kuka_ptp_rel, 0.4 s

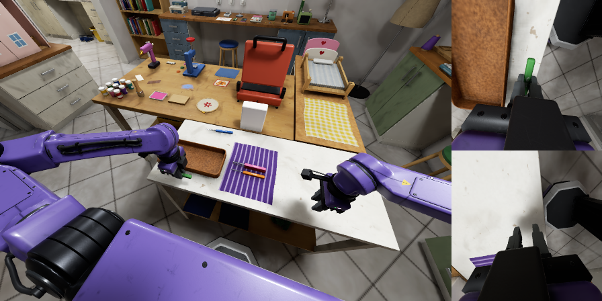R joints 137 59 39 134 77 82 -52, 368 -220 85, 0 0 -100, -100 -2 0, 24. L joints 155 81 18 141 -62 -95 -4, 333 281 69, 0 0 -100, -100 -5 0, 12. Torso joints 668. Base. Camera 120 23 596, 57 18 -80, 31 -95 0

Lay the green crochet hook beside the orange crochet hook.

R: PTP_REL {A1 -0.13, A2 0.21, A3 -0.28, A4 -0.16, A5 -0.15, A6 -0.21, A7 -0.23}
L: PTP_REL {A1 -7.66, A2 -13.28, A3 8.82, A4 -2.04, A5 3.06, A6 10.33, A7 0.60}
L: GRIP(0.4)
SET_torso({t1 1.0})
